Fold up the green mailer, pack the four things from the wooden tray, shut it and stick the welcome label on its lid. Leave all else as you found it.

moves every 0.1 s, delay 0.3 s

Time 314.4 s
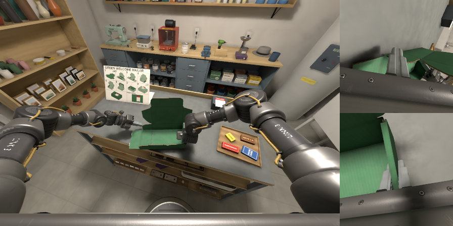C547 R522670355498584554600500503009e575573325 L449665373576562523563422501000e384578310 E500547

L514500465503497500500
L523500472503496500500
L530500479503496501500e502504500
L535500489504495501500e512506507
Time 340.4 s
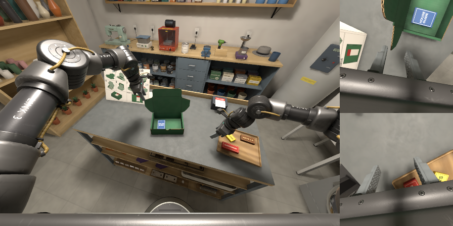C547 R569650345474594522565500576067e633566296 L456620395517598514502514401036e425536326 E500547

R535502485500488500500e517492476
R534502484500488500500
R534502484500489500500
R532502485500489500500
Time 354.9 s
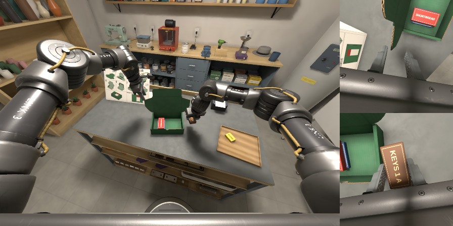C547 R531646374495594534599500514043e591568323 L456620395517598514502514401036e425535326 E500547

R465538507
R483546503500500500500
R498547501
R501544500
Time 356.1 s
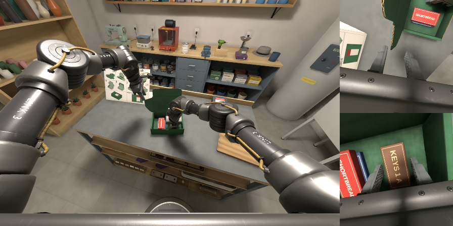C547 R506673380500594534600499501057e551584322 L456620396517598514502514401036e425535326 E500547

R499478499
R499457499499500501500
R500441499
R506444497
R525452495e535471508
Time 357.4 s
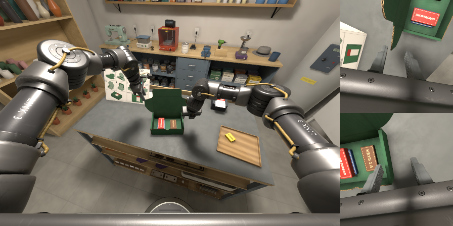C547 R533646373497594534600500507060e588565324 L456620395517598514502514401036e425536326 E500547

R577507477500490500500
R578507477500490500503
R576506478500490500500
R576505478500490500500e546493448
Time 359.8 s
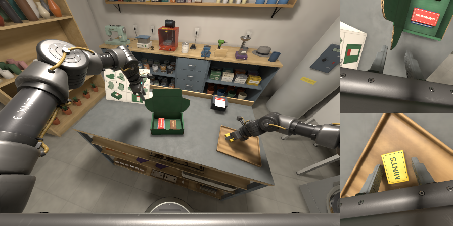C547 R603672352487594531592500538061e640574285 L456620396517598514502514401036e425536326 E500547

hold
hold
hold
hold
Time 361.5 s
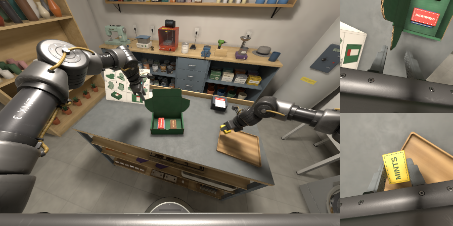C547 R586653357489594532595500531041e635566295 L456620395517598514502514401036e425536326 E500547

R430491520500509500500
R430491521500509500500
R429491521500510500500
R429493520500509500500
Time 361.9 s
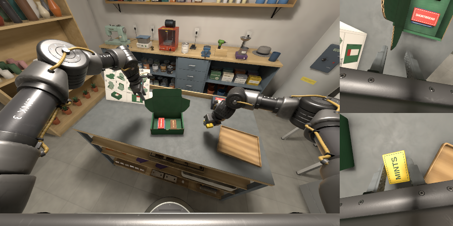C547 R559649365493594533598500519041e614567313 L456620396517598514502514401036e425536326 E500547

R429496519501509500500
R432505518
R437515516501503500500
R454529511
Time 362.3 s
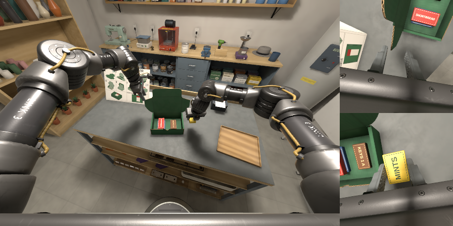C547 R532647373497594533600500507041e587566324 L456620395517598514502514401036e425536326 E500547

R472538506
R490541503
R498539501
R502532500
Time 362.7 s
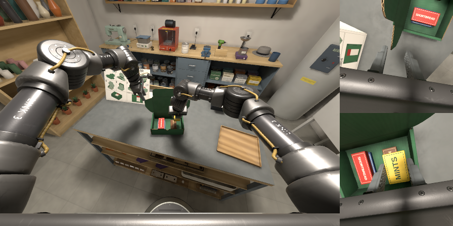C547 R509651379499594534600500501041e560569327 L456620395517598514502514401036e425536326 E500547

R501522500500500500513
R500512500
hold
hold
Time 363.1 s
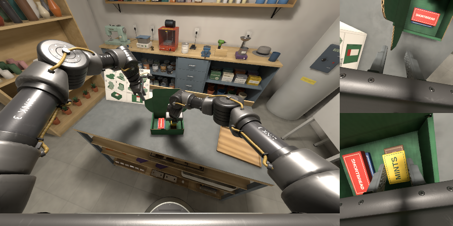C547 R506666380499594534600500501041e553578324 L456620395517598514502514401036e425536326 E500547

hold
hold
hold
hold
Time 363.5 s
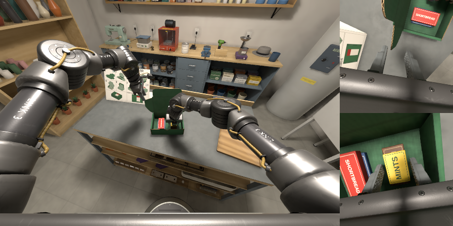C547 R506669380500594534600500501054e552580323 L456620396517598514502514401036e425536326 E500547

R499478499
R499457497
R505441494
R514443490
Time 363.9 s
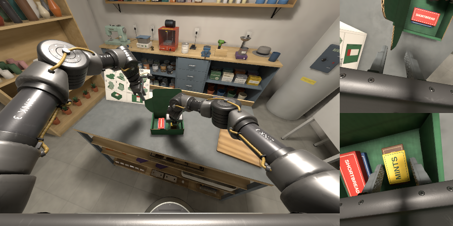C547 R506669380500594534600500501054e553580323 L456620395517598514502514401036e425536326 E500547

R527447486500499500500e539458508
R537452484501495500496e549450505
R542460487501487499500e557453501
R540467493502479499495e557466495
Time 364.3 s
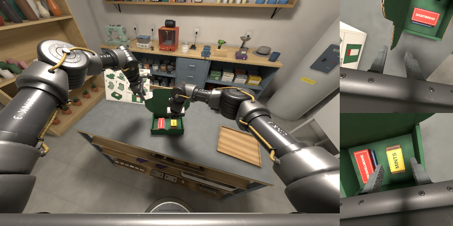C547 R509649377499594534600500501054e560570327 L456620396517598514502514401036e425536326 E500547

R536475500503472500500
R532478504504468500495
R531479506504465500500
R530479506504465500496
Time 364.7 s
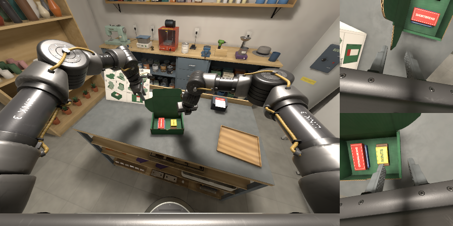C547 R523634374493593536598499520046e579554327 L456620396517598514502514401036e425536326 E500547

R529481508505465500500
R526483510505465500500
R518490517505465500500
R510496525505465500500
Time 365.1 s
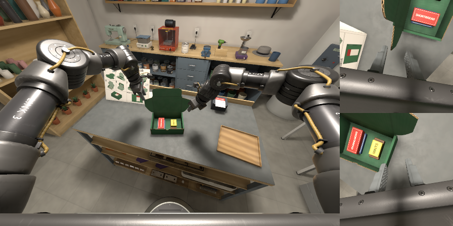C547 R534626376477591535580497560037e599549321 L456620395517598514502514401036e425535326 E500547

R502505533505465500500
R497510538504465500500
R494513538504467500500
R494512536505469500500e437505520
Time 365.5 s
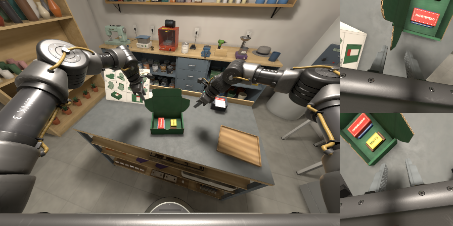C547 R540623383463589527546493589037e606547318 L456620396517598514502514401036e425535327 E500547

R496508527504477500500e445505514
R498502515503488500500e468504506
hold
hold
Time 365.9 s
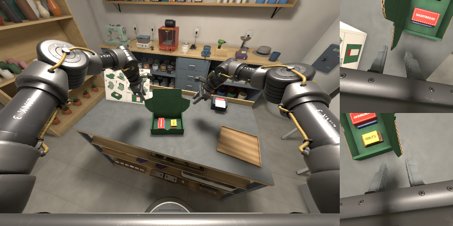C547 R539628396454588513505488599037e589550325 L456621395517598514502514401036e425536326 E500547

hold
R500500499500500500500
hold
R498500500
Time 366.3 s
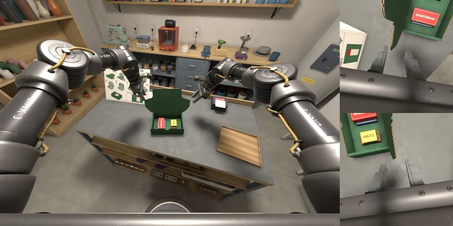C547 R539628399453587512499486599037e580550327 L456620396517598514502514401036e425536326 E500547

hold
hold
hold
hold
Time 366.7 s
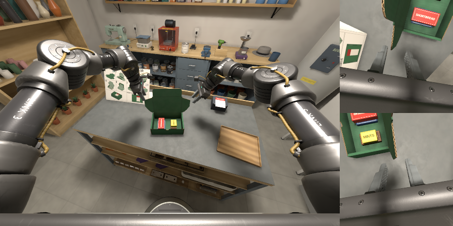C547 R538628399453587512499486599037e581550327 L456620395517598514502514401036e425536326 E500547

R498502500500500500497 L500502501
R493512501 L503514505500501500500
R486525503 L506527510500501500497e519530506
R482534505 L508537514e530542506
R483534505500501500483 L508538514500500500481
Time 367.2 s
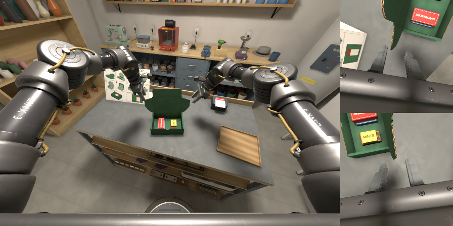C547 R538628399453587512499486599037e581550327 L456620396517598514502514401036e425536326 E500547

R488523497500502500500 L505526502501499500500
R495510487500504500479 L502511487501497500481
R500499481501505501500 L500499477501495500500
R500498480501506501500 L500498476501493499500
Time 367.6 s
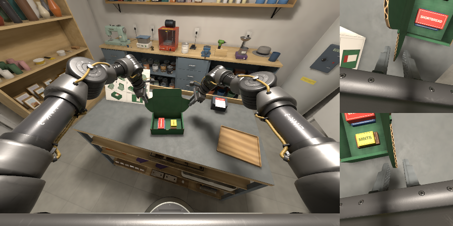C547 R532639400453587512499487599020e572559327 L459632400517598513501513401020e435549328 E500547

R500500483502511502500 L501499481502489498500
R499502487503517503500 L501501486503483496500
R498502487503525505500 L503501489503476495500
R496500486502530506500 L504500489502470494500
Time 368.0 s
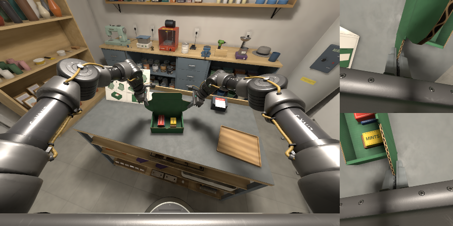C547 R531641395453587515505486599002e582558327 L459635394516597515507514401002e426547328 E500547

R495500486501532507500 L505500489501468493500
R492501487500533507500 L506501490500466493500
R491502489500533507500 L507502492500466493500
R489502490500532507500 L507502492500467493500
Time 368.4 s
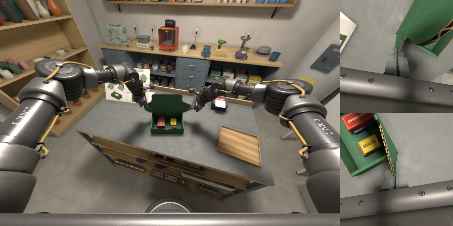C547 R531642390457585531534483593002e597561322 L460635389515596523534517408002e415547326 E500547

R488502491500533507500 L508502493500467493500
R488502492500533507500 L509501493500467493500
R487502493500532507500 L510502494500467494500
R486501495500532506500 L511501495500467494500
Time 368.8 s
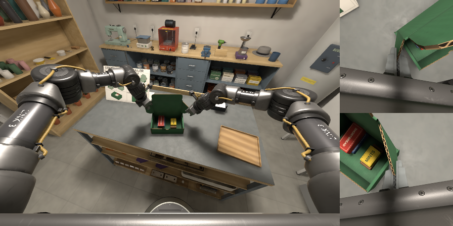C547 R528642385468581548571487569002e601566320 L462636386511595530572513432002e412551326 E500547

R486501496500532506500 L511501497500467494500
R486501497500532506500 L511501498500468494500
R488503497504525505500 L509503496504475494500
R491505495508518504500 L506505493508482496500
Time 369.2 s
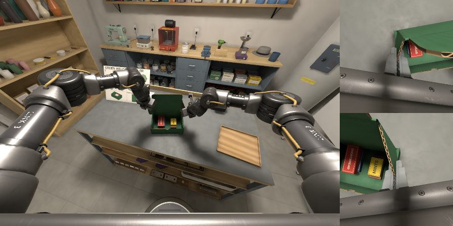C547 R524643383484579559594494533002e593571322 L466636384505594534595506468002e415554326 E500547

R495508493513509502500 L503508490513490498500
R497509492515503501500 L502509488515496499500
R499510492517500500500e505508497 L501511488517500500500
R499511492518500500500 L501512488517500500500
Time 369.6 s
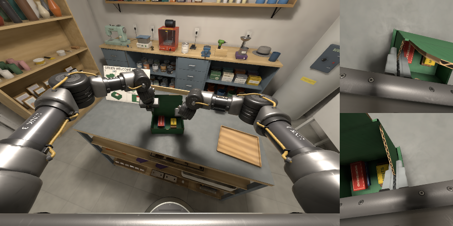C547 R520644381501576565600501498002e580576324 L469637382499592539600500502002e419557327 E500547

R499512492518500500500 L501513489518500500500
R499512493517499500500 L500513490517500500500
R499511494515499499500 L500512491515501500500e498513497
R499508496512499499500 L500509493512501501500e500511498
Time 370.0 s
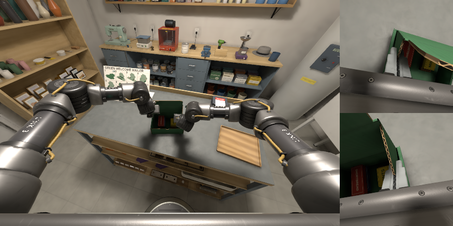C547 R519647379502560580600503495002e580580323 L469640378498582558600498506002e413562326 E500547

R500504498507500500500 L500505496507500500500
L501502498503500500500
L501501500
hold
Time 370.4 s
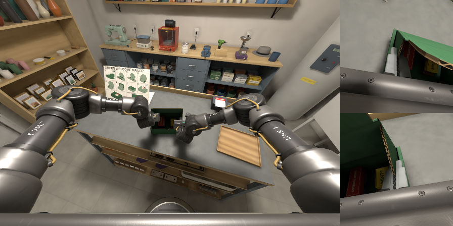C547 R519651377502543590600503496002e574577324 L469645375499569573600497505002e412568324 E500547

hold
hold
hold
hold
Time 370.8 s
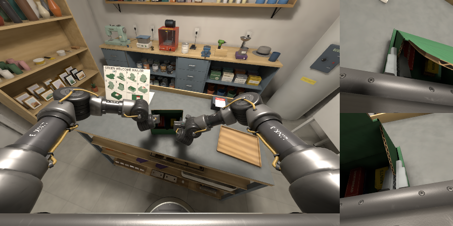C547 R519652376502541591600503496002e573576325 L469645374499567574600497505002e412569324 E500547

R500499500
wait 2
L500500500500500500512
hold
R500499500
hold
L500497496
L500491490
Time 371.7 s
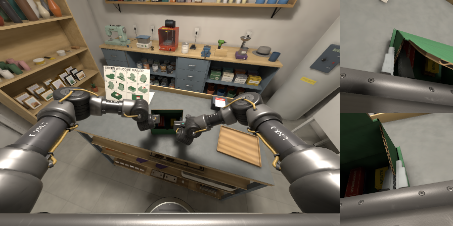C547 R519652377502542591600503496002e573576325 L469645374499567574600497505015e412569324 E500547

L500486485
L500483483500499500500e507493503
L497482483497496497505e510480504
L491479485493490493500e506465506
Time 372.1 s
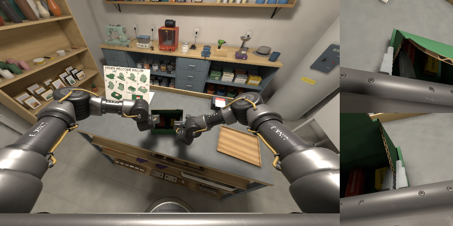C547 R519652377502542591600503496002e573576325 L469644373499567574600497505014e412569324 E500547

Re500500500 L484476488488484488511e498452504
R500499500501500500500 L480476491484480484500e488446500
L480478494481477482506e481450495
L486478498481477481500e476465492
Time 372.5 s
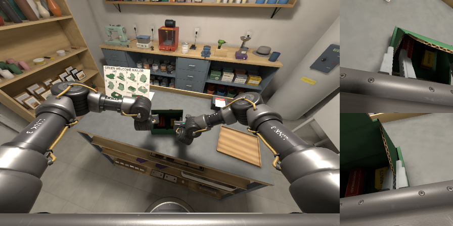C547 R519652377502542591600503496002e573576325 L468638367498570572599493510019e414563326 E500547

L494480502480477481507e481479493
L502483506481477481500
L509483510481476481506
L515485511481477481500
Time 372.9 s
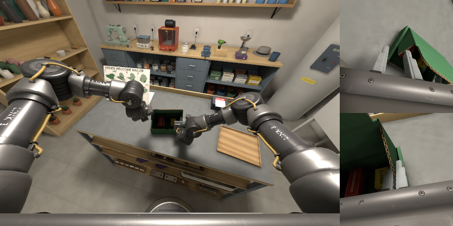C547 R519652377502542591600503497002e573576325 L461629364498584554589477539031e408545324 E500547

L518485512481477481507
L519485513482477481500
L519484513482477481506
L519484514482477481500e512496503
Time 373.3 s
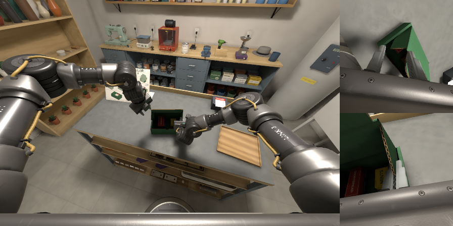C547 R519651377502542591600503497002e574576325 L464622367507594532565471570044e405542323 E500547

L519484514481477481506e513495503
L520483515482477481500
L522486513484480483504
L526493512487483486500
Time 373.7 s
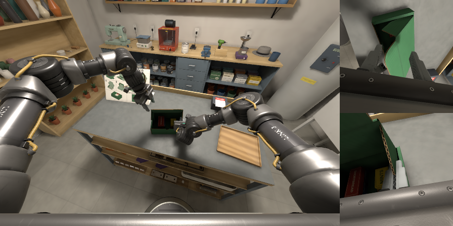C547 R519651377502542591600503497002e574576325 L471617372524596514534479591057e408543324 E500547

L533503509491488490500
L540515506495494495500
L536522502497498498500
L521526495496500500500
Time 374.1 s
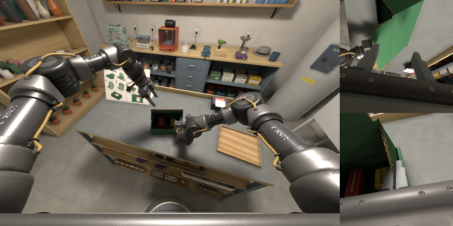C547 R519651377502542591600503497002e574576325 L479612378543590502505495600067e414544326 E500547

L506526490493500500500
L499526485489500500500
L498526485487500500500
L500527486487500500500
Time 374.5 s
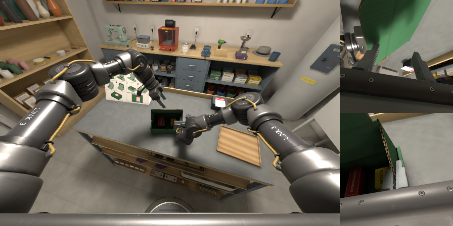C547 R519651377502542591600503497002e573576325 L491619379547588498500502600067e425550328 E500547

L501526491490500500500
L500524497493500501500
L499522501501500501490
L499519504511501501500
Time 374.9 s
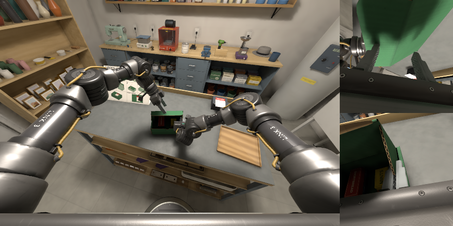C547 R519652377502540592600503496002e573576325 L492627374547587485499518598067e433555328 E500547

L498516507521501501472e439516497
L497511511529500501500
L498507509526499500500
L499504504515499500500
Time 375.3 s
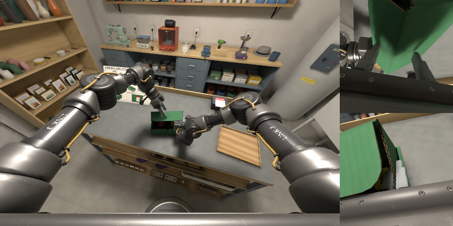C547 R519652377502541591600503497002e572576325 L492635373547586483500520598068e436559328 E500547

L500502502506500500500
hold
L500501501
hold
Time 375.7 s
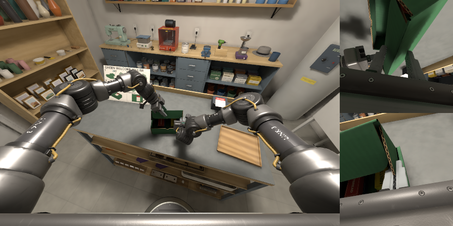C547 R520651377503541591600503496002e574577325 L492637376547588509499490599040e418564326 E500547

R498498499501500500510
R499499499
hold
hold
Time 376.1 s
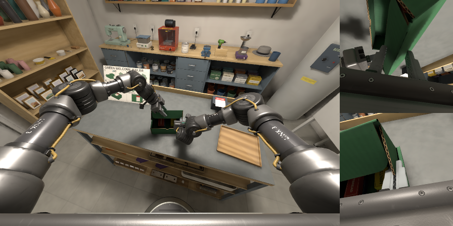C547 R519651377502542591600503496002e574577324 L492637376547588510499489599040e417564326 E500547

hold
hold
R499499498
R499496489
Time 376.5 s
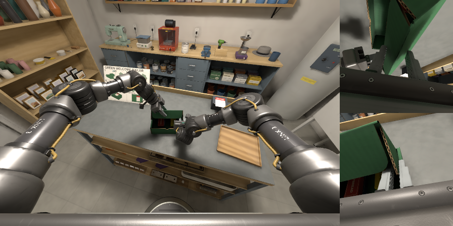C547 R519651377502541591600503496012e574577325 L492637376547588510499489599040e417564326 E500547

R499492480
R500489473
R502487474500499501503
R516490482495494502500
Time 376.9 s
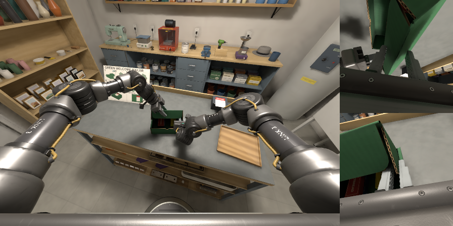C547 R519650376502541591600503496012e574577325 L492637376547588510499489599040e417564326 E500547

R531493492490489503504 L500502500501500500500
R539495499488488503500e516415512 L499505498505500500500
R534496500489490503500e511427506 L500508495509500500500
R529497500490492502500e520453497 L499511493512500500500
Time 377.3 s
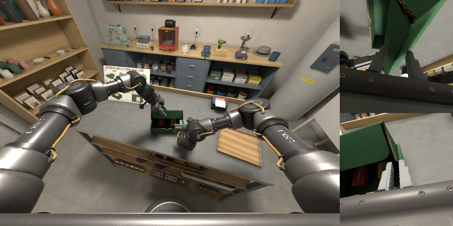C547 R520646366499543590600504499014e582579323 L492637377547588510499489599040e417564326 E500547

R527497501491493503504e537476490 L499512492513500500500
R533498503490494506500e561493479 L499516491517500500500
R540497506489496511500e577504467 L500520490521500501500
R544496510490500516500e578511459 L500524488524500501500e485518491
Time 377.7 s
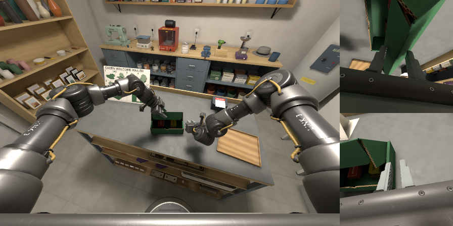C547 R533645366486554583599508512016e588553326 L492639375547586518499480598040e412567325 E500547

R545497514491505520500e568518457 L500524489524500500504e480533483
R544500518492511523500e558526456 L499521490
R543502520492515525500e548531457 L498518490504500500514
R542501521492517526500e538531460 L499509493489500500500
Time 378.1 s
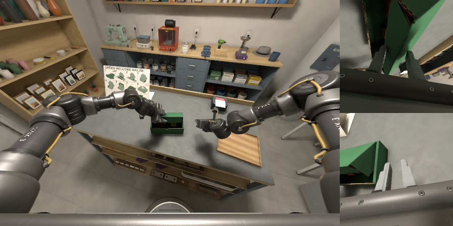C547 R546643367475562574596522515020e612553315 L492645371546579539499456590041e404574321 E500547

R543500522492517526500e527523468 L500506492477500500503
R544500522492518526500e519514476 L500505492469500500500
R543501522493518526500e514509481 L500508492468500500500
R542501521493517526500e510507486 L500510494472500500500
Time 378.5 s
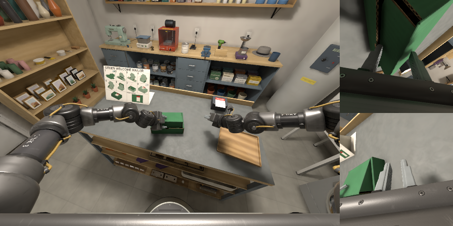C547 R563644374467561572585552495020e632563299 L492652368547575546499448585056e401582318 E500547

R542500521493517526500 L500512496478500500500
R542500521492517526500 L499512497486500501500
R543500522492518526500 L499510499
R543500522493518526500 L499507499498500500500
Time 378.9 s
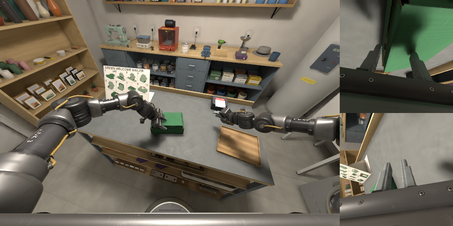C547 R579644382464556574559575471020e637568291 L492654365547587515499484599059e409577322 E500547

R543501521493518526500
R542501521492517526500
R541500521493517524500
R529500514495512517500 L500501500
